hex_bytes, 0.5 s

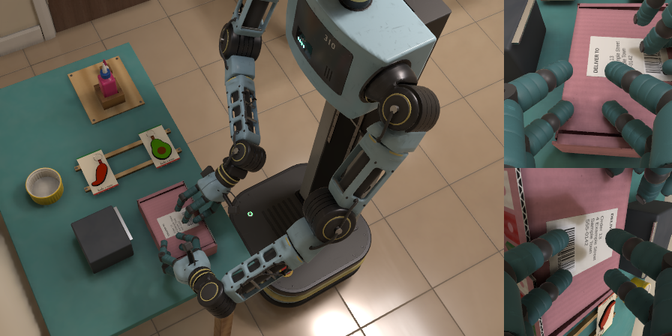R -60 1494 690, -63 67 -39, -57 -74 -35, 27, tips 19 -22 131, 19 21 131, -19 21 131, -19 -21 131. L -90 1490 599, -48 48 73, 85 5 52, 23, tips 18 20 132, 19 -19 131, -19 -20 131, -19 20 132. Base. Camera 1574, 6 87 48, 100 -7 0

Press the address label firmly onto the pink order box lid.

460B2B6EA7FAAB15A2A3180082D7FF80080080080080080080082D802908845361800800800A5980080D8008007ED8008007F38008007E57FF800800800
